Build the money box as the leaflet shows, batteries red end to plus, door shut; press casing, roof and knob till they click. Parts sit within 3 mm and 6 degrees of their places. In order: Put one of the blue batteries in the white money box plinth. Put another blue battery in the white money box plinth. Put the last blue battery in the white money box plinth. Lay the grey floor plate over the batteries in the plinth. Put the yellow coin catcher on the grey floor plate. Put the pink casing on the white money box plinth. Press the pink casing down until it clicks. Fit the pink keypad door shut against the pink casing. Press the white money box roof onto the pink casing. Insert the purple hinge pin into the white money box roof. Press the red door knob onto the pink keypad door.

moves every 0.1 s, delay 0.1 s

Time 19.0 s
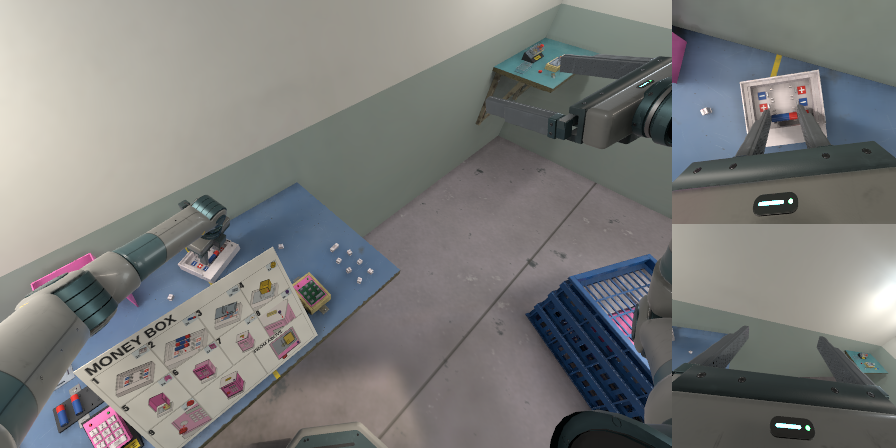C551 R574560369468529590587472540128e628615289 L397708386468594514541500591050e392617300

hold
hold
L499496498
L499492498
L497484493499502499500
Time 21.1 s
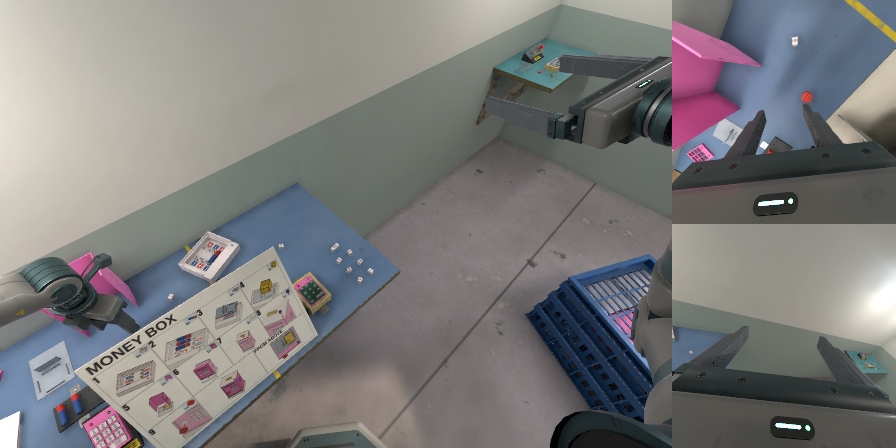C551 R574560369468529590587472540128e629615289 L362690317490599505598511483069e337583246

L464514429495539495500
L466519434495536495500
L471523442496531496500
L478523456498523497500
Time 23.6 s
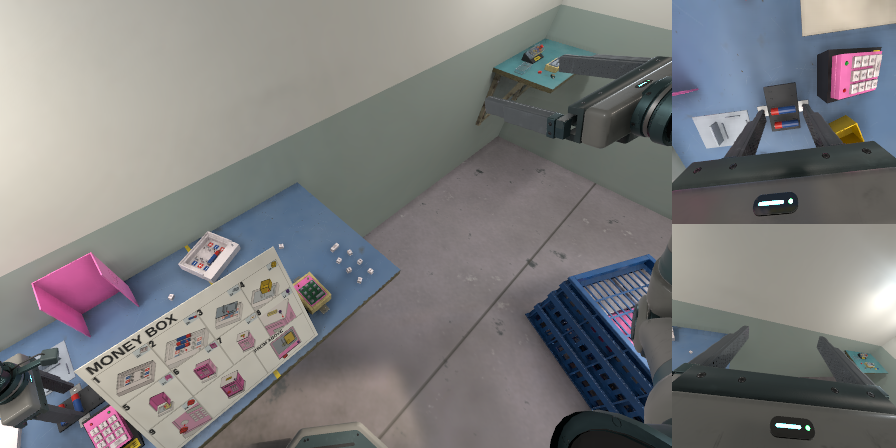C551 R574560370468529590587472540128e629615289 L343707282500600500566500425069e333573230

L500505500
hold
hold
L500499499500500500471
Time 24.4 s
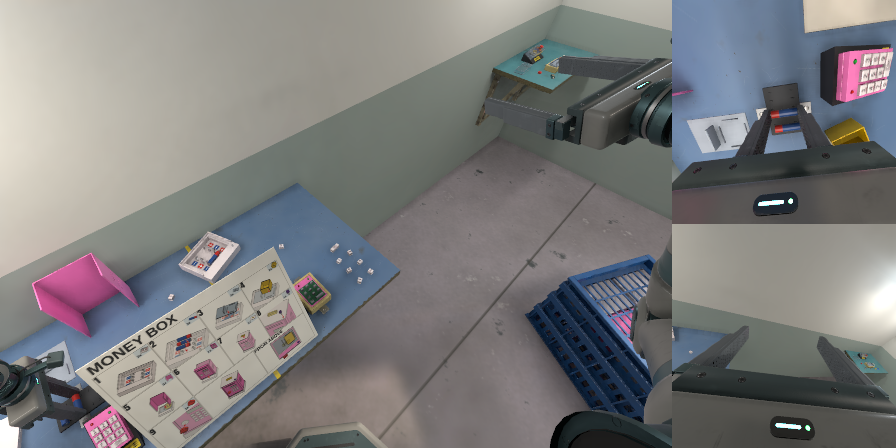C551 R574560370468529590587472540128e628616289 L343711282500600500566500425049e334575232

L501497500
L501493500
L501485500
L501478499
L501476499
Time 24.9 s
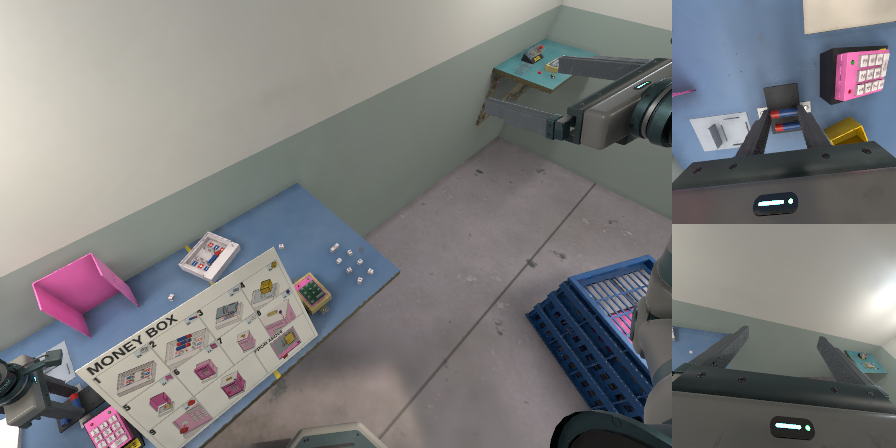C551 R574560370468529590587472540128e629616289 L343709282500600500566500425049e333574231

L501479499
L501486499
hold
hold
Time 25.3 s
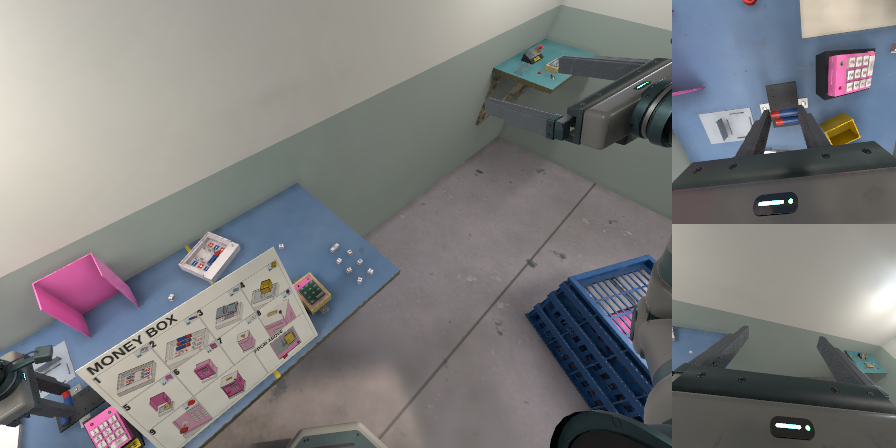C551 R574560370468529590587472540128e628616289 L343702282500600500566500425049e332569229

hold
L502495503501499500500
L505490508501497500500
L510483519501492499500
L516478530502485498500
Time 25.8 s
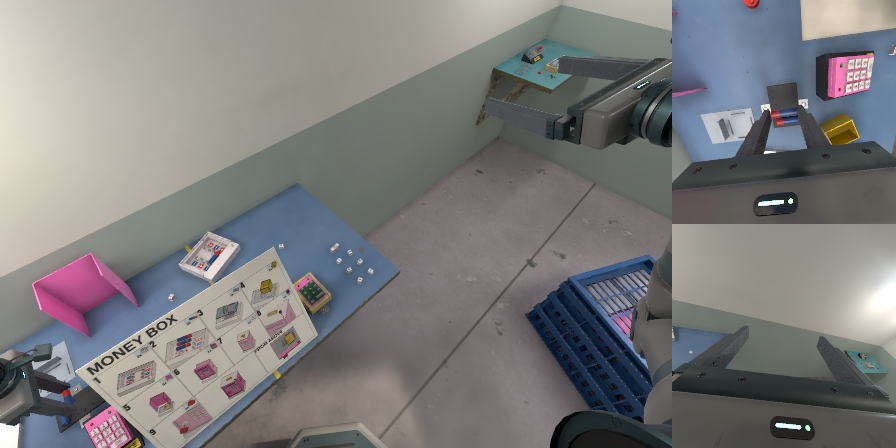C551 R574560370468529590587472540128e629616289 L344701283501600501567500426049e332569229

L524476545503477497500
L530476556504470497500
L533480565505465497500
L534484568506462498500
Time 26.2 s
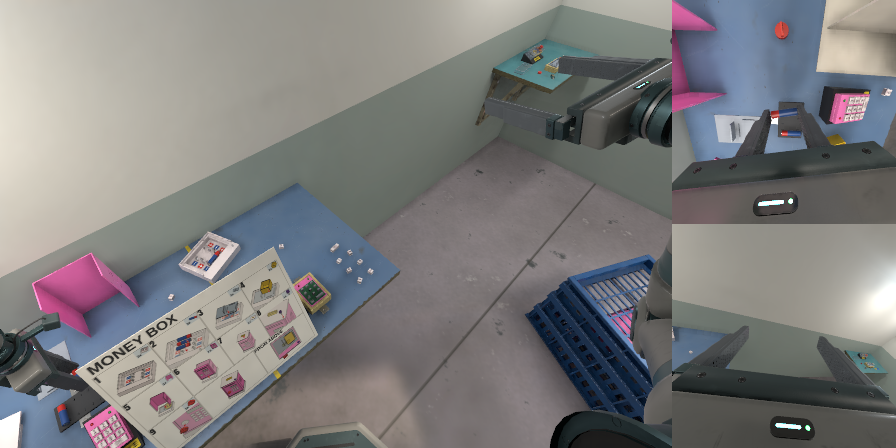C551 R574560370468529590587472540128e628616289 L350694296503600504582500442049e333570232

L535489570507462498500
L535492570507461499500e512531539
L534494571508461499500
L534496571507461500500
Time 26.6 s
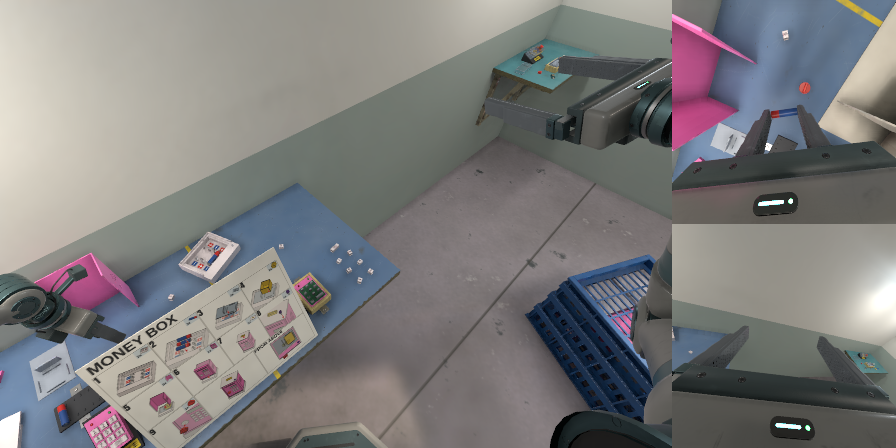C551 R574560369468529590587472540128e628616289 L361690318502599511598500481049e335579242

L533497571507461501500
L534500570507461502500
L532501570507460503500
L533504569507460504500
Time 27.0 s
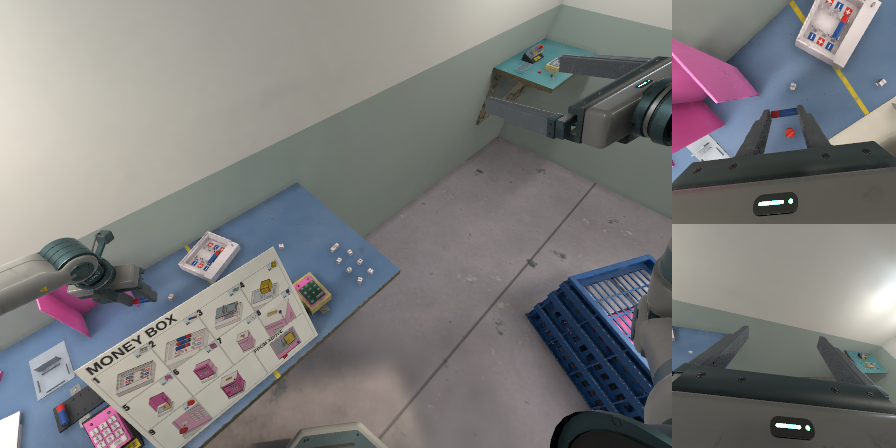C551 R574560369468530590587472540128e629615289 L372689342495598518597500525049e343591258

L532506568507460504500
L532509567506461505500
L530514565506462505500e566530567
L529518562505464506500
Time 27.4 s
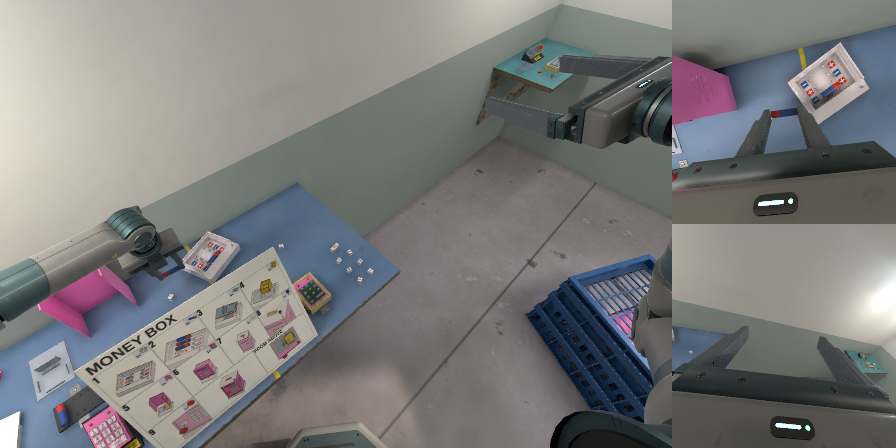C551 R574560369468530590587472540128e629615289 L382692364483597520576500565049e358604277

L526522552504470506500
L521523542503476505500
L514520528502485503500
L508516516502492502500
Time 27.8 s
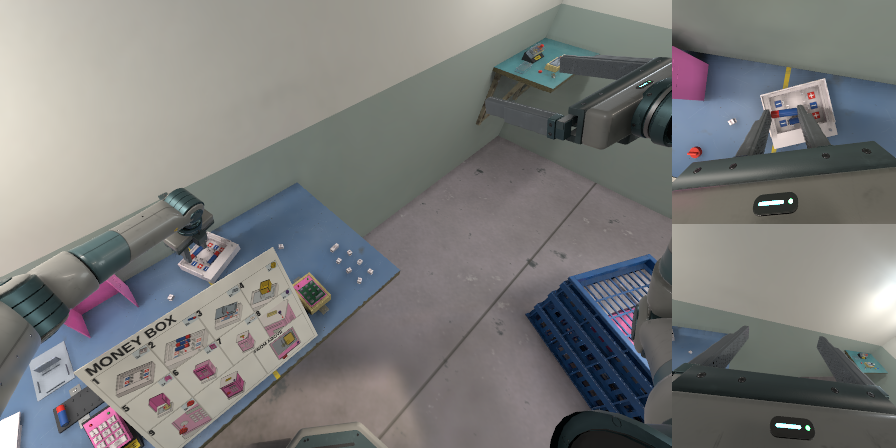C551 R574560369468530590587472540128e628615288 L391698383471595515548501588049e380611296

L503510506501497501500
hold
L499502500
hold
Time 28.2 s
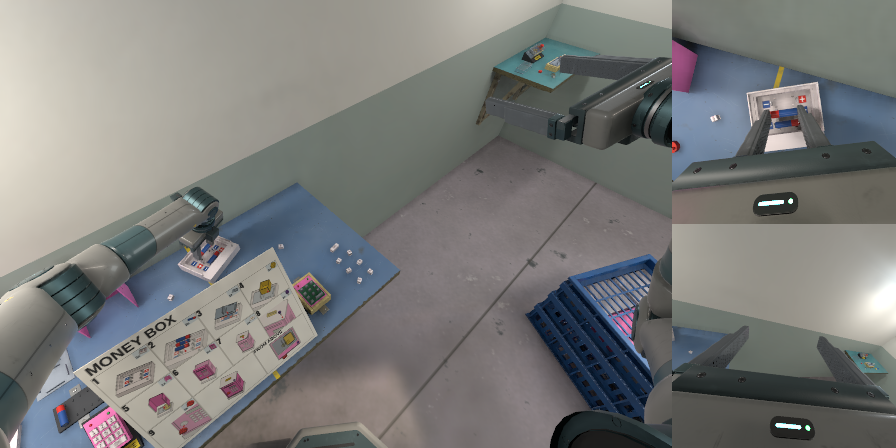C551 R574560369468529590587472540128e628616288 L393703387468594514541501591049e388613301

hold
hold
hold
hold
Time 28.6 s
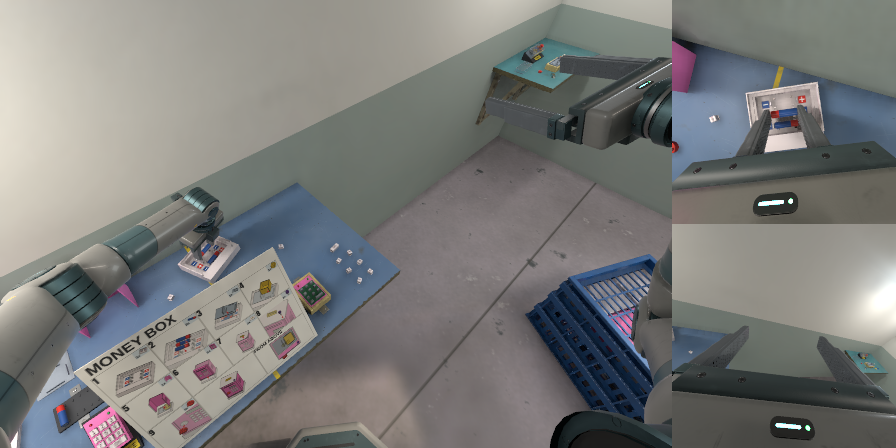C551 R574560369468529590587472540128e628616288 L393703387468594514541501591049e389613301

hold
hold
L498499498
hold
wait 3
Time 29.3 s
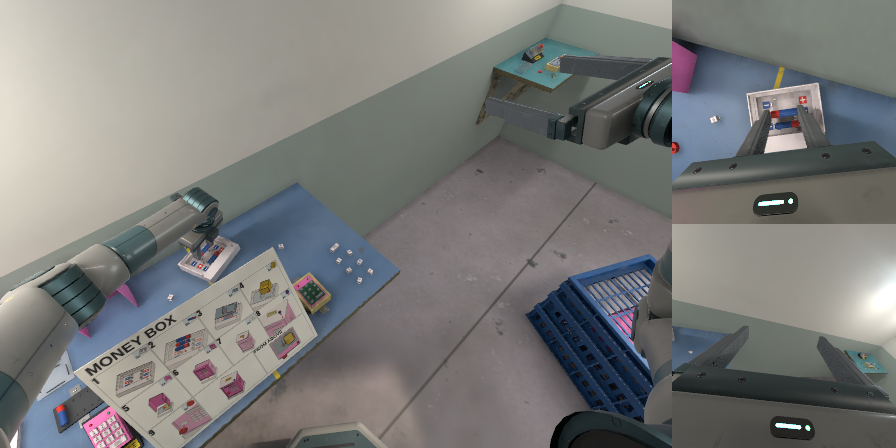C551 R574560369468529590587472540128e628616288 L393703387468594514541501591049e388613301

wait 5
L500501499
L501503499
L501507499501499499500
L502510499
L501511499
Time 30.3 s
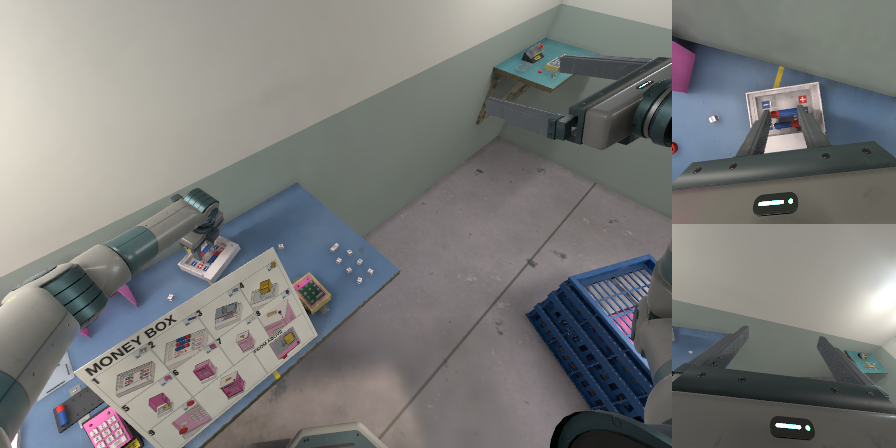C551 R574560369468529590587472540128e628616288 L393704387468594514541500591049e389613301

L501510499
L500508499
L500505499
hold
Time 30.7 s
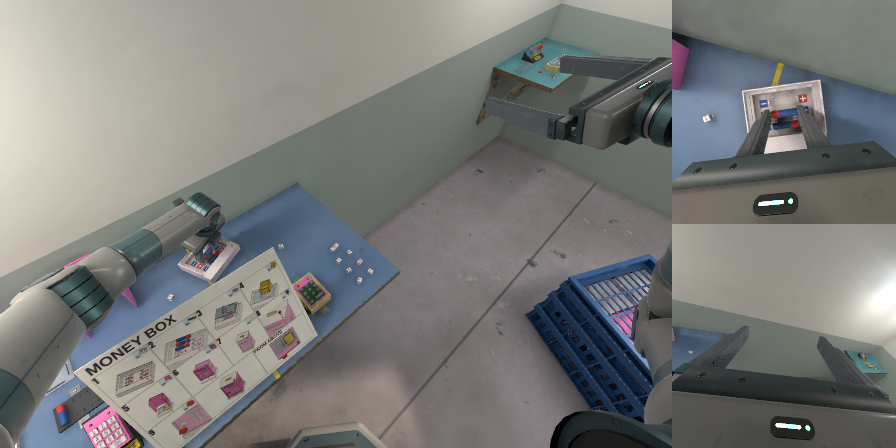C551 R574560369468529590587472540128e628616288 L393708387469594514540500592049e391615301

hold
hold
L500499499500500500511
hold
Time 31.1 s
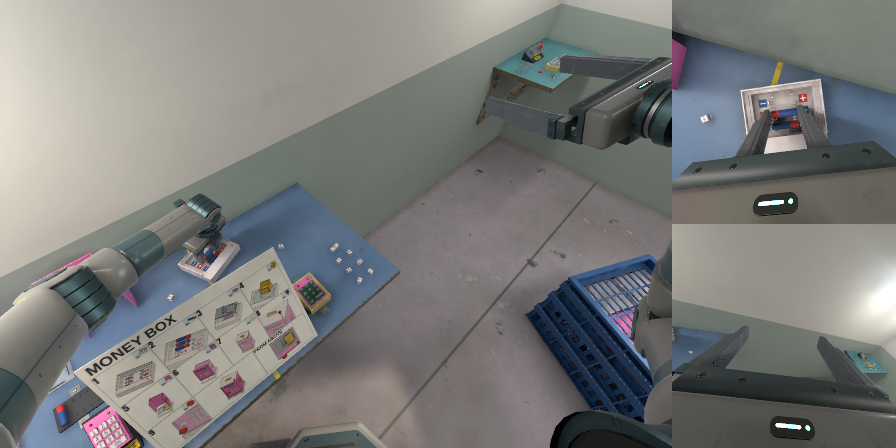C551 R574560369468529590587472540128e628616288 L393709387469594514540500591049e391615301

hold
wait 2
L499495498
L498490497
L495481491500499500500
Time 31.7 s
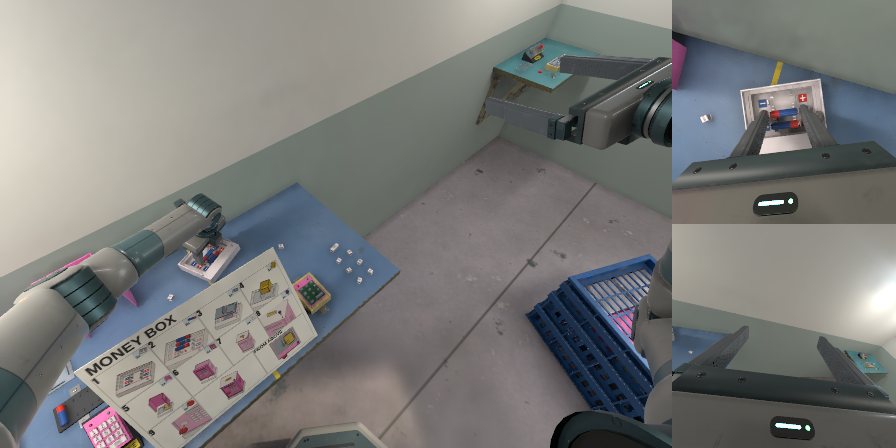C551 R574560369468529590587472540128e628616288 L394709387469594514540500591060e391615301

L492474484500497499500
L485468470500492499500
L480467457500488498500
L473470445500484497500
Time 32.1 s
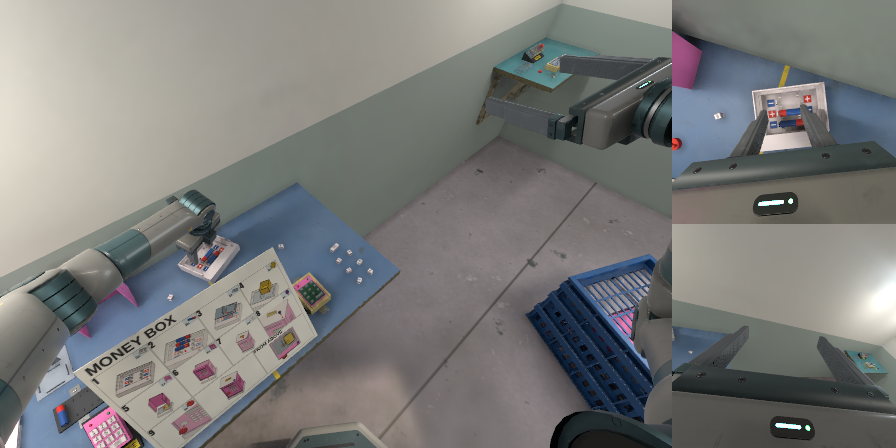C551 R574560369468529590587472540128e628616288 L391701383469594513538499593060e384613297

L469476436499481497503
L466483431499479497500
L466487429499478498500
L465490428499478498500
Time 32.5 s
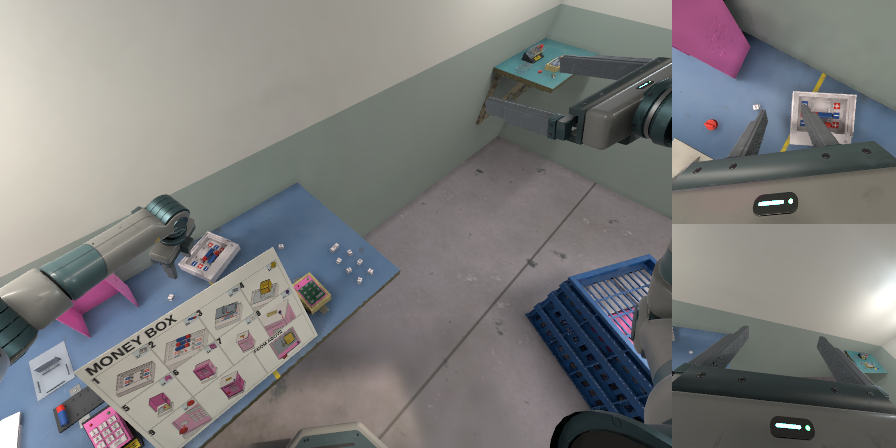C551 R574560369468529590587472540128e628616288 L383693365470595508519498598063e368611284

L465493427499478498500
L465495427498478499500
L465497427498478499504
L465499427498478500500
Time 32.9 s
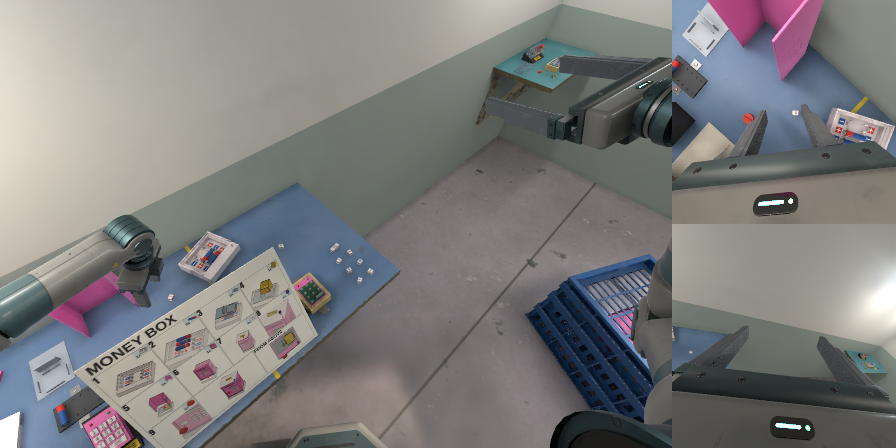C551 R574560369468529590587472540128e628616289 L371691342471596500495498600063e355608266

L465500427498478500500
L465502427499478500500e473473454
L465503428499478501500
L466506429499478501500
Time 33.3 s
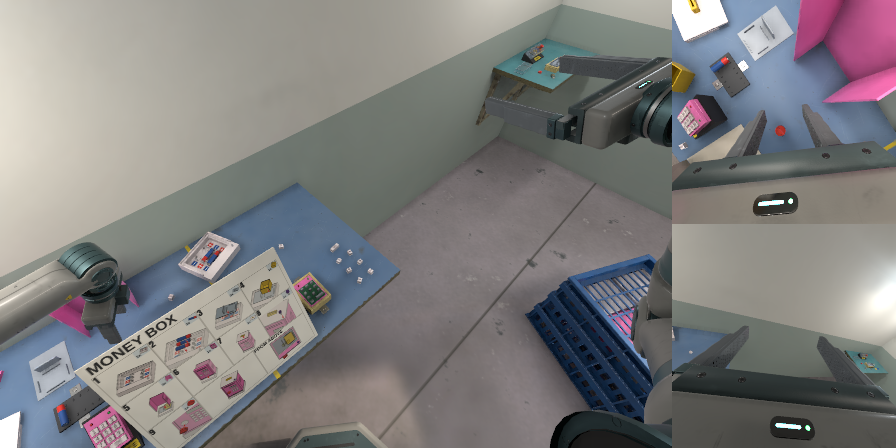C551 R574560369468529590587472540128e628616289 L360691319472595492470500595067e346602250

L466509430498478502503
L466513431498479502500
L467517434498480502500
L470520442499483502500
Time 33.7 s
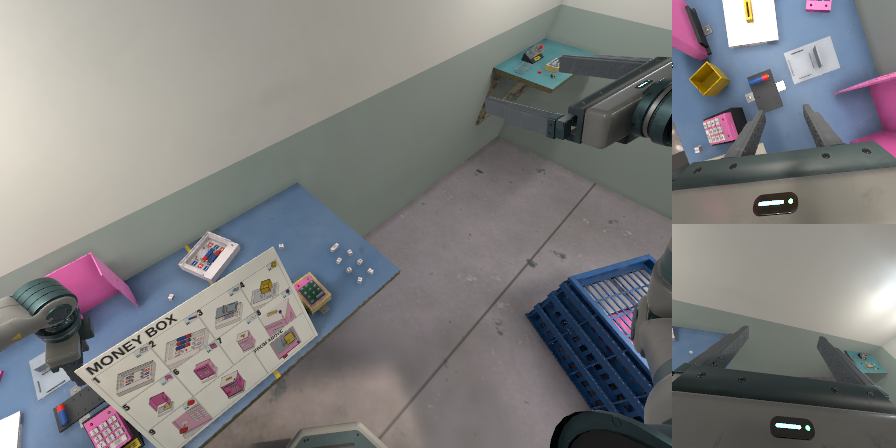C551 R574560369468529590587472540128e629616289 L348694296473595484448500585070e339592236

L475520453499487502500
L482517467499492501500
L489513479
L494508489500498500500
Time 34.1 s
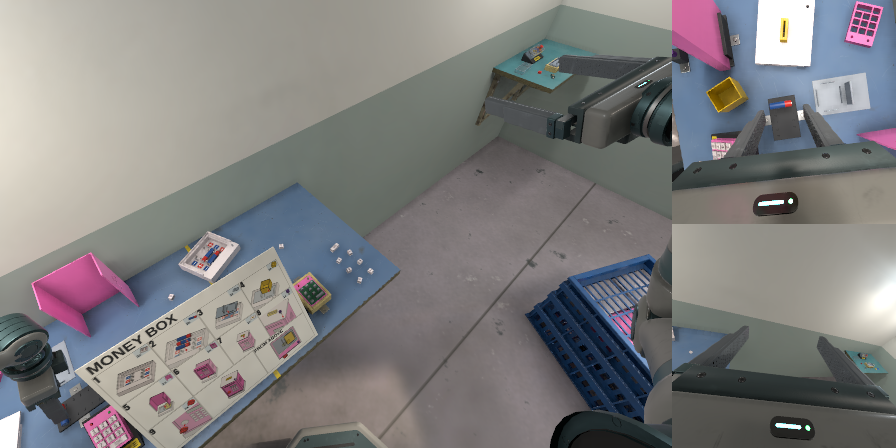C551 R574560370468529590587472540128e629616289 L339700280474594478434499575070e337586229

L498504495
hold
hold
hold
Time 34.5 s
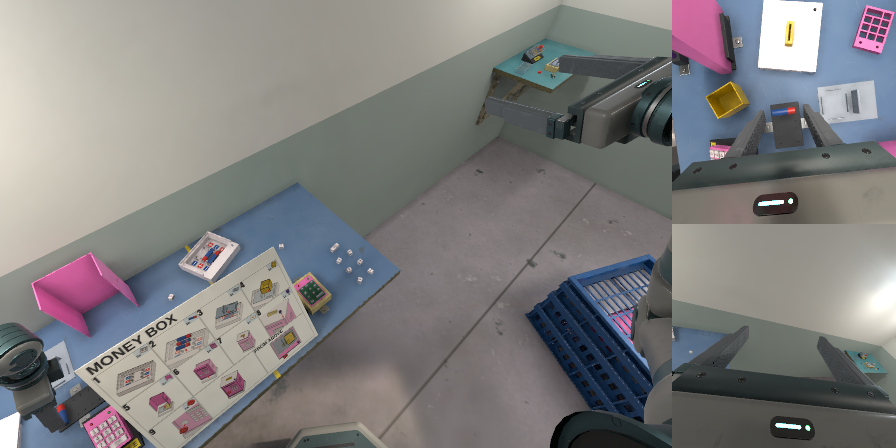C551 R574560370468529590587472540128e629616289 L338703277475594478433499574070e336586228

hold
L501499499
L502499500
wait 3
L501499499
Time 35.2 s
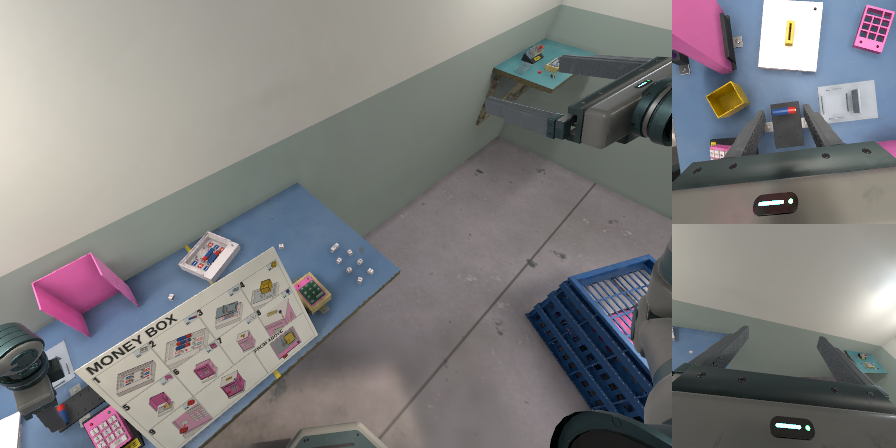C551 R574560370468529590587472540128e629616289 L338703277474594478433499574070e337586228

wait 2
L500503498
L498508496
L497515494500501500500
L495518494
L496516495
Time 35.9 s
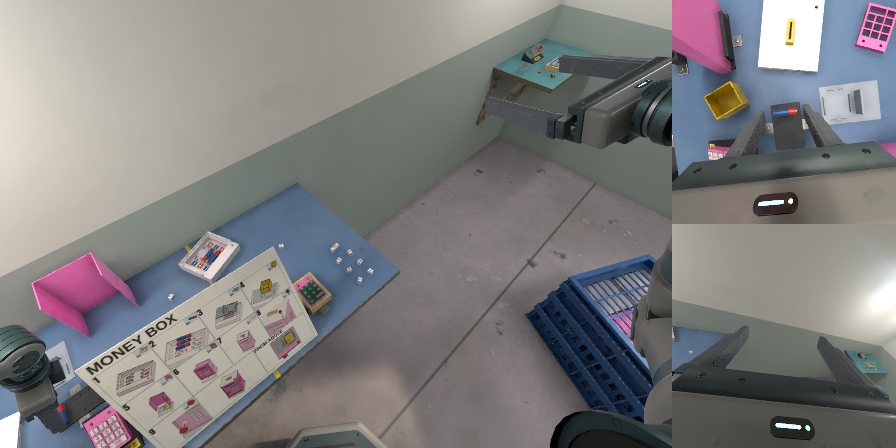C551 R574560370468529590587472540128e628616289 L338705276474594478433500574070e337587228

L497511497
L499505498
L500502499500500500500
hold
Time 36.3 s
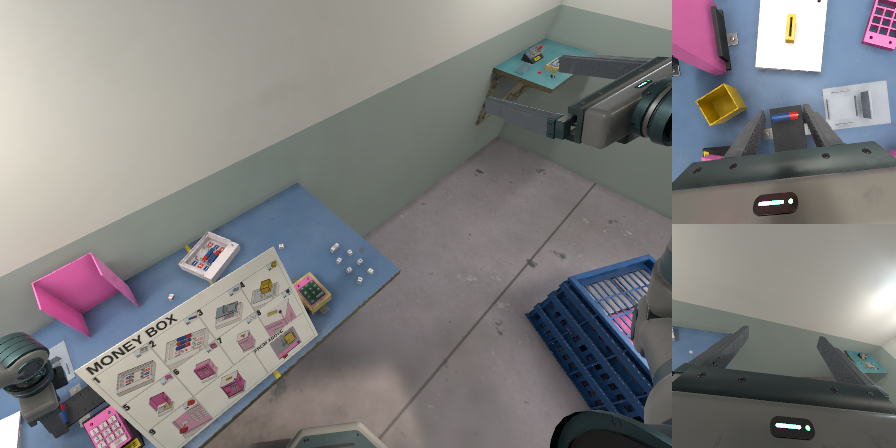C551 R574560370468529590587472540128e629616289 L336710275474594478434500575070e338590228

L501499499500500500470
hold
hold
hold
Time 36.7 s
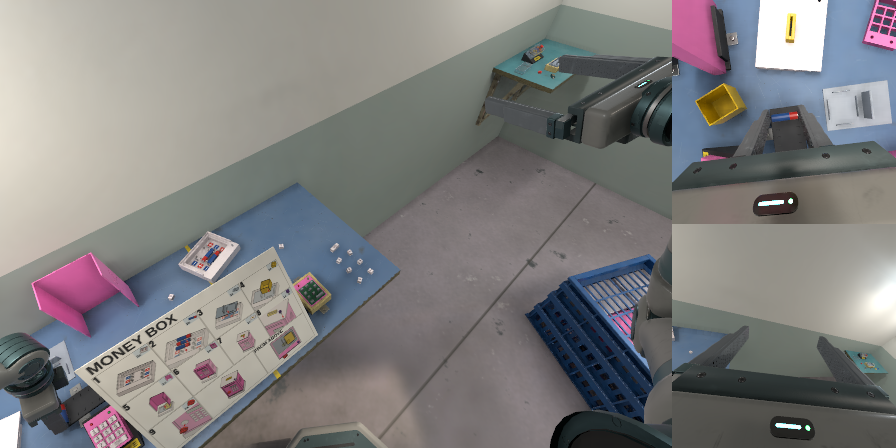C551 R574560370468529590587472540128e629616289 L336710275474594478434500575049e338590228

hold
L500496500
L500493500
L500485500
L501478499
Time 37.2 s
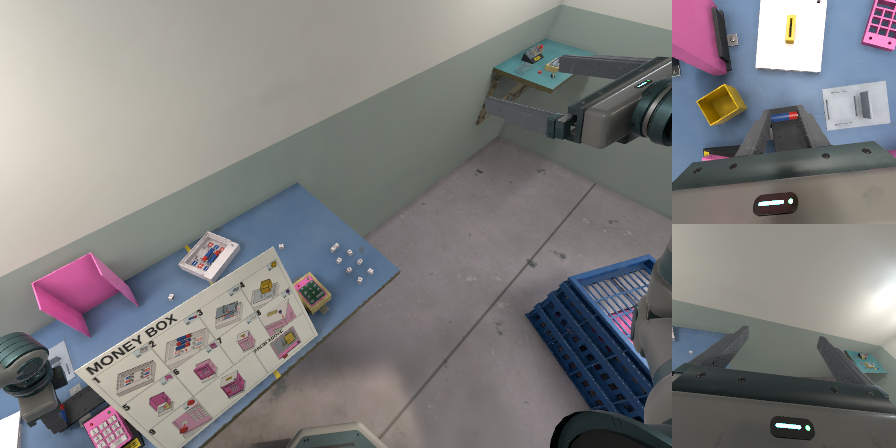C551 R574560370468529590587472540128e629616289 L336709275474594478434500575049e338590228

L501476499
L501479498
L501487499
L500493499
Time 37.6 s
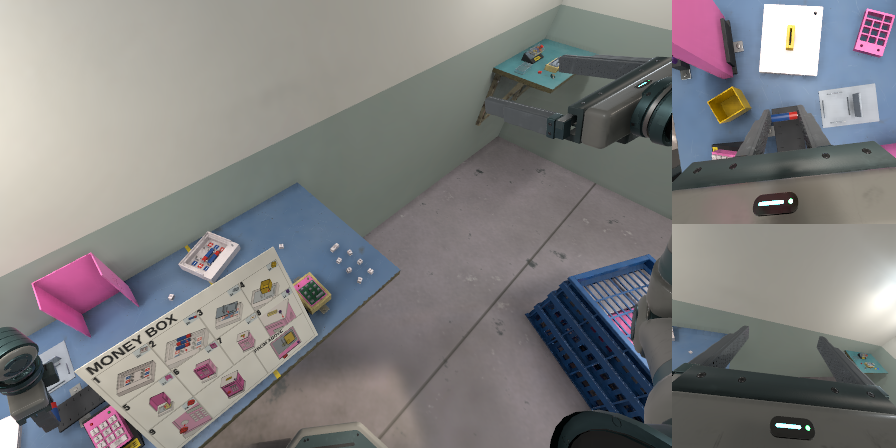C551 R574560370468529590587472540128e628616289 L336702275474594478434500575049e336585227

hold
hold
L502494503
L505489509500502500500
L510482522500505500500
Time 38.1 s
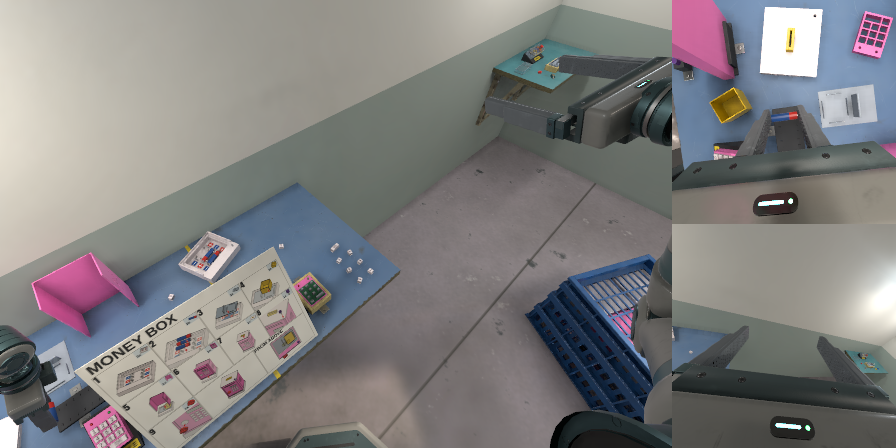C551 R574560370468529590587472540128e629616289 L336701275474594477434500575049e336583227

L516477535500509500500
L522476550500513500500
L526477561500517500500e510525531
L529481569500520501500
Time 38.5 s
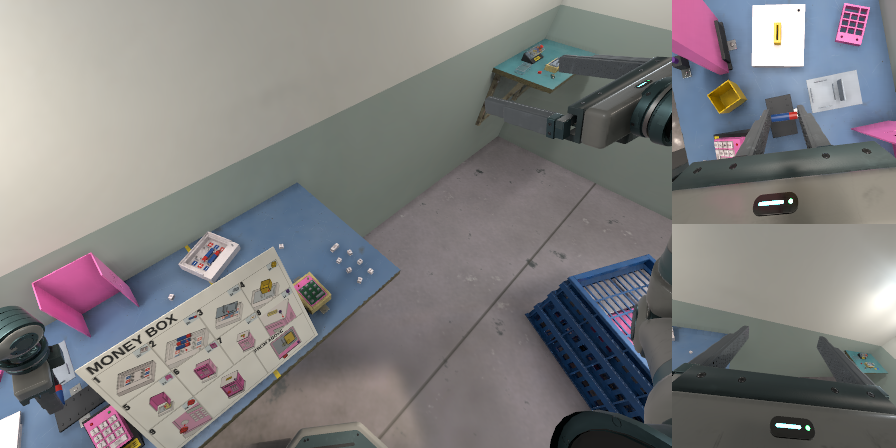C551 R574560370468529590587472540128e629616289 L341695285473594480440500580049e336586231

L531485573500522501500
L532488575500522501500
L533491575501522500500
L533494575501522500500
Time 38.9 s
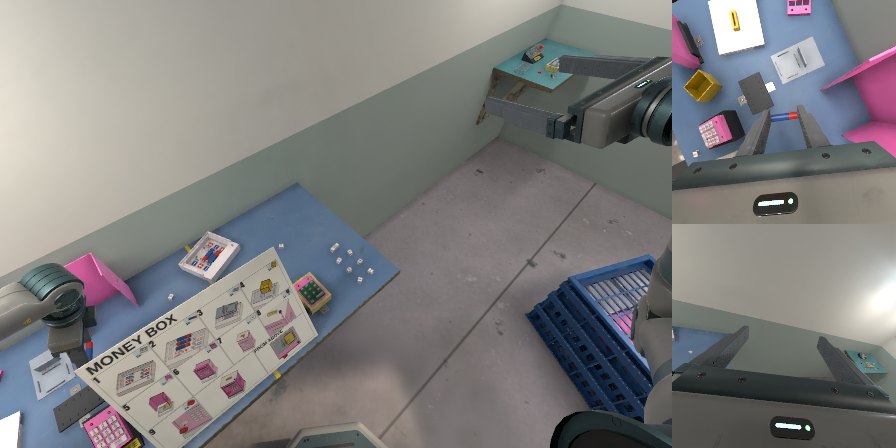C551 R574560370468530590587472540128e629616289 L350690308469594486460501592049e342596244

L533496575501522500500
L533498575501522501500
L533499575501522501500
L533501575501523500500
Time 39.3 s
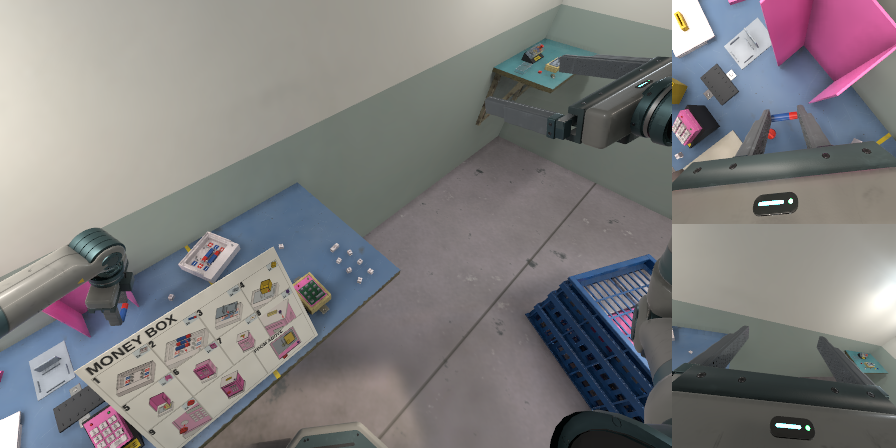C551 R574560369468530590587472540128e629615289 L361688333467594494484501599049e351605261

L533503575501523500500
L534506575501523500500
L533509575501522500500
L533513574501522500500
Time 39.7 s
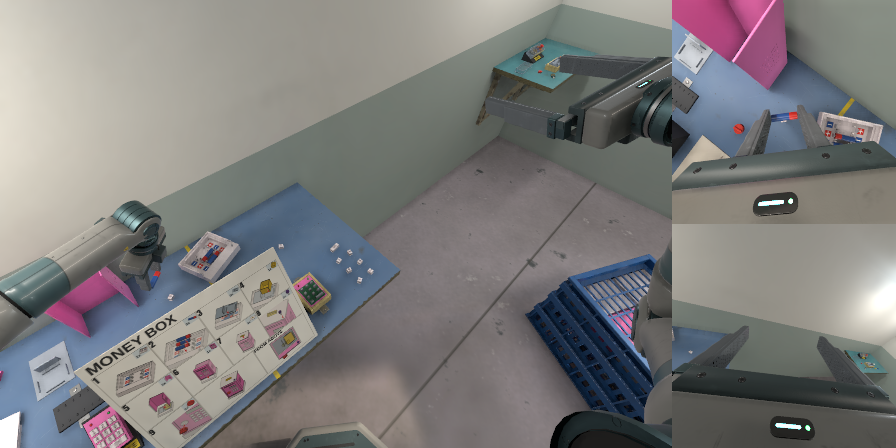C551 R574560369468530590587472540128e628615289 L372690357466594502510501600049e363610278

L532517571501521500500
L528522562502518500500
L523524551502514500500
L516522535502509500500
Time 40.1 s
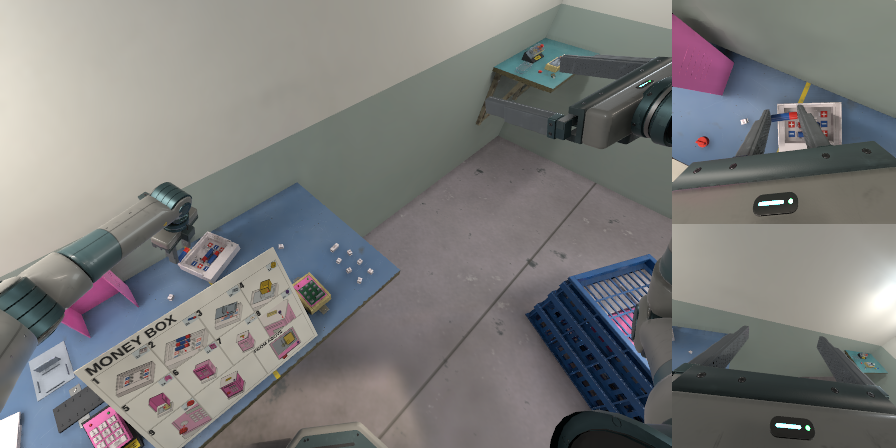C551 R574560369468530590587472540128e628615289 L382695381468594510532501595049e379611295

L510517521501506500500
L504511509
L501506502501501500500
hold
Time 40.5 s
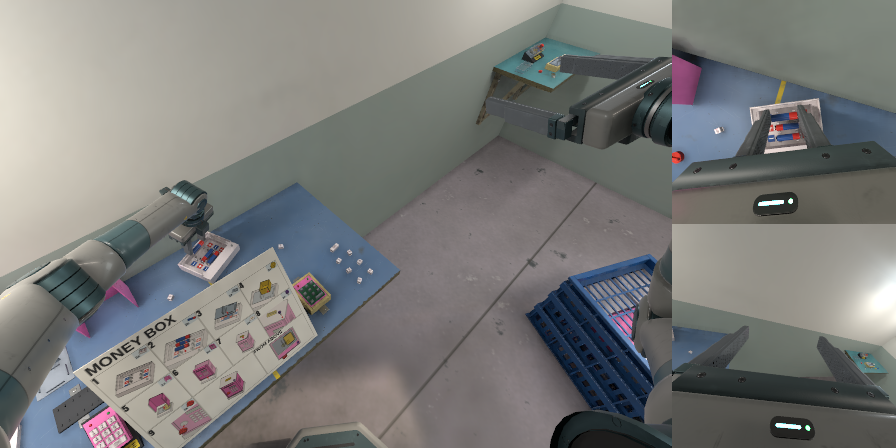C551 R574560369468529590587472540128e628615288 L386701391469594513541501591049e389612302

hold
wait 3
L499499499
L498499498
hold
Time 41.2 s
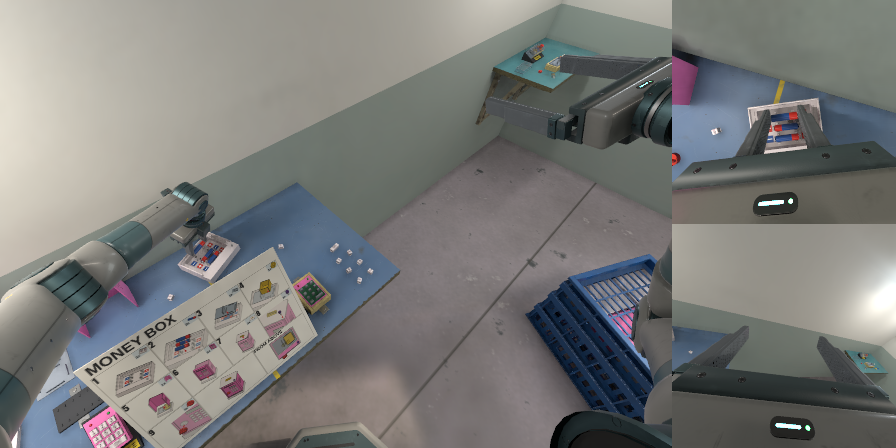C551 R574560369468529590587472540128e628615288 L386702391469594514541500591049e389612302

hold
hold
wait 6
L500501499
L500504499
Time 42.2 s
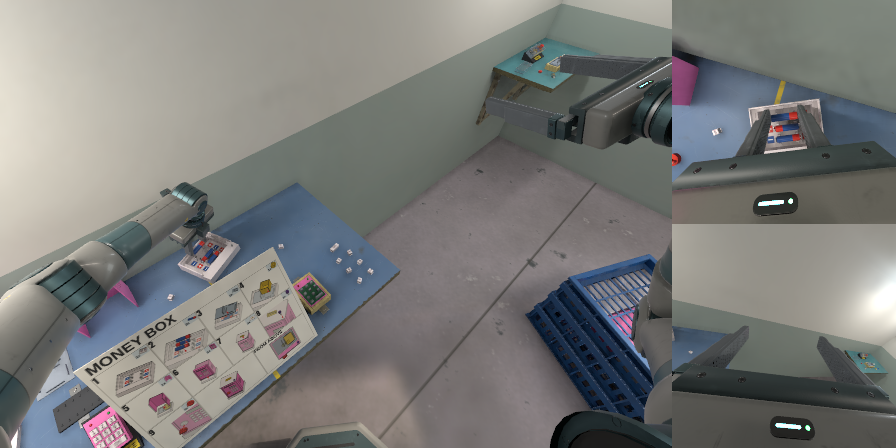C551 R574560369468529590587472540128e628615288 L386702391469594514541500591049e389612302

L500508499
L500511499
L500512499
L501511499
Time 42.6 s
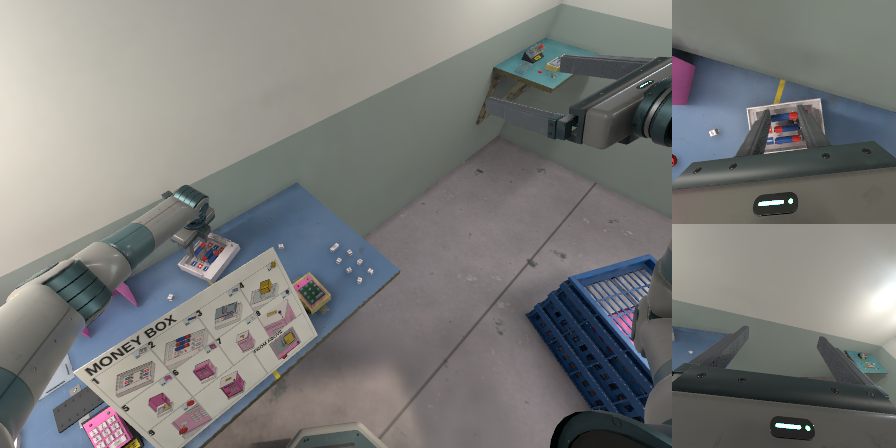C551 R574560369468529590587472540128e628615288 L386705391469594514540500591049e390613302

L500508498
L500505499
hold
hold
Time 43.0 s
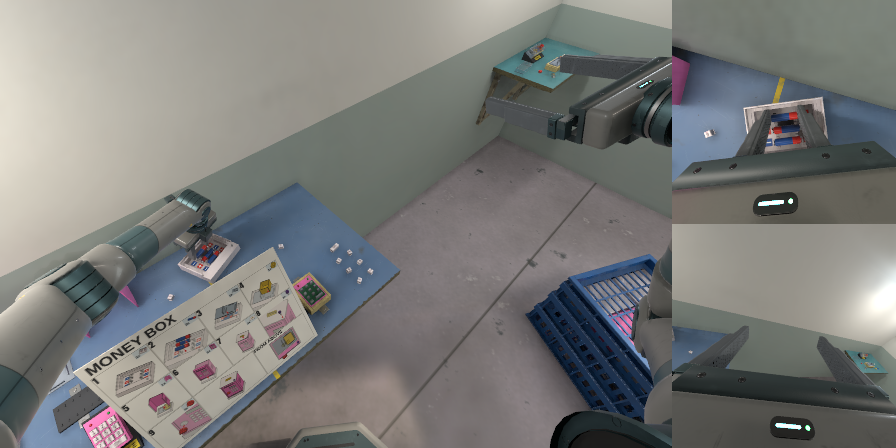C551 R574560369468529590587472540128e628615288 L386708391469594514541500591049e392614303

hold
L500499499500500500511
hold
hold
hold
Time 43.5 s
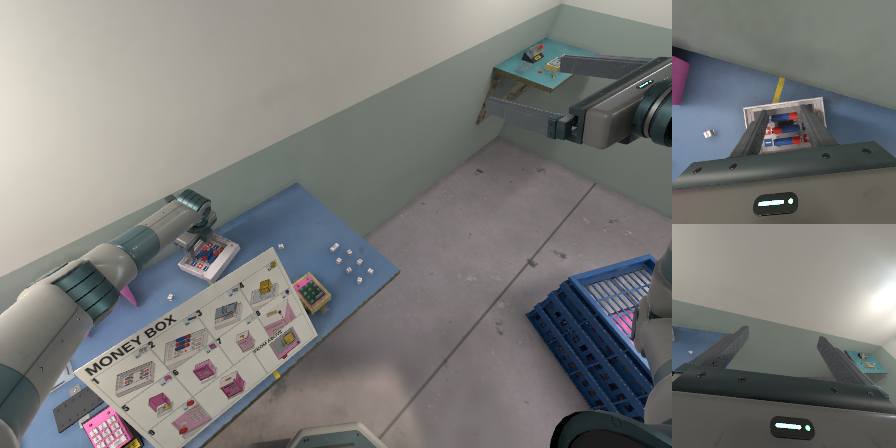C551 R574560369468529590587472540128e628615288 L386708391469594514541500591060e393614303

hold
L499495498
L499489496
L497479490
